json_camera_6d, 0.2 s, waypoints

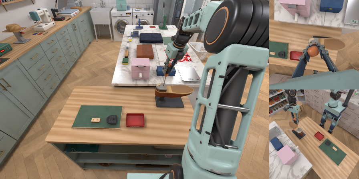R 211 -128 754, -7 54 84, 94 -25 24, 31. Base. Camera 765, 0 -72 -69
{"arm": {"position": [0.211, -0.128, 0.754], "rotation": [-0.337, -0.803, 0.492, 0.939, -0.247, 0.240], "gripper": 0.031}, "base": [0.000, 0.000, 0.000]}

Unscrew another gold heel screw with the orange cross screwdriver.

{"arm": {"position": [0.212, -0.125, 0.758], "rotation": [-0.743, -0.595, 0.308, 0.654, -0.544, 0.526], "gripper": 0.000}, "base": [0.000, 0.000, 0.000]}
